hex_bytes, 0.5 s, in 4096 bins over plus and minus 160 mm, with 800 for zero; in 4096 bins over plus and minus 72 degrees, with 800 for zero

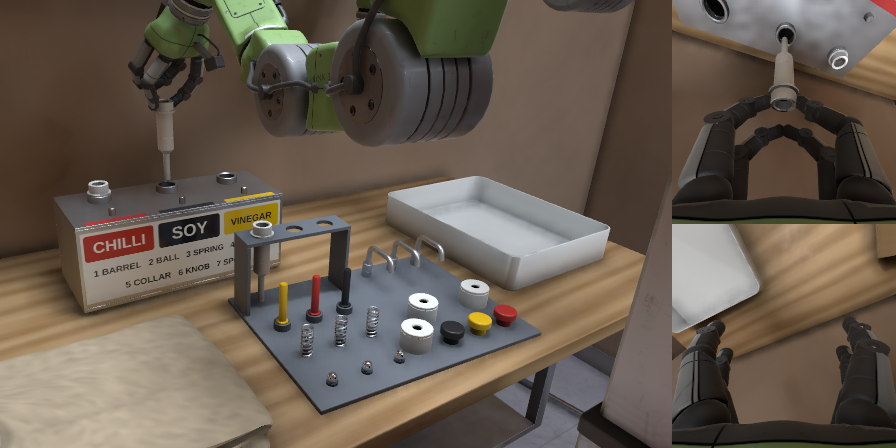R 74 244 1232, 0 100 0, -98 0 -22, 126, tips 18 -74 147, 18 74 147, -18 74 147, -18 -74 147. L -272 195 953, -42 85 31, -59 0 -81, 22, tips 18 18 147, 18 -20 146, -18 -6 142, -18 5 142. Base. Camera 501, 3 39 92, 100 -6 0

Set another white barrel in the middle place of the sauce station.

7FC803803800800800000800800800800800800800800800800800800965812A477F8804803F0D800800800800800800800800800800800800800800800
